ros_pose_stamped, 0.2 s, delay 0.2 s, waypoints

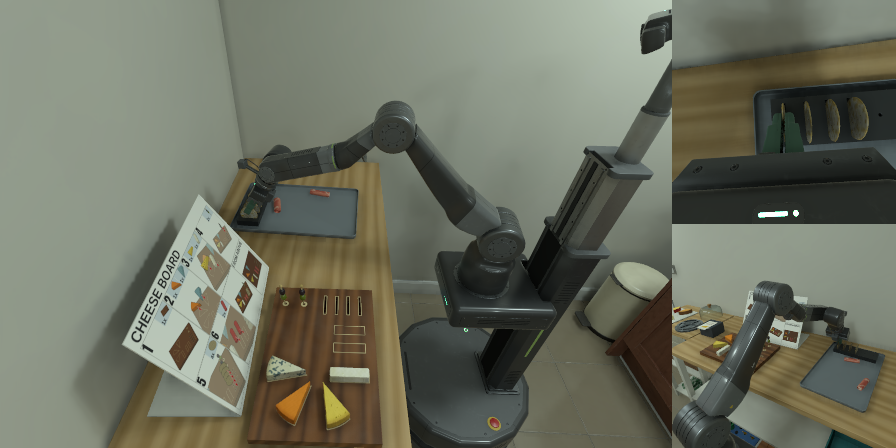R 810 -176 59, 52 -3 -85, -6 -100 0, 3. Base. Camera 516 774 782, 0 -78 -63, -100 -2 2
pose: {position: {x: 0.8098, y: -0.1761, z: 0.0593}, orientation: {x: 0.962, y: -0.028, z: 0.270, w: 0.006}}
gripper: {position: 0.0028}
base: {forward: 0.0000, left: 0.0000, turn_left: 0.000}

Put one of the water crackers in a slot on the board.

pose: {position: {x: 0.8013, y: -0.1677, z: 0.1070}, orientation: {x: 0.962, y: -0.028, z: 0.272, w: 0.007}}
gripper: {position: 0.0060}
base: {forward: -0.0002, left: -0.0001, turn_left: -0.001}
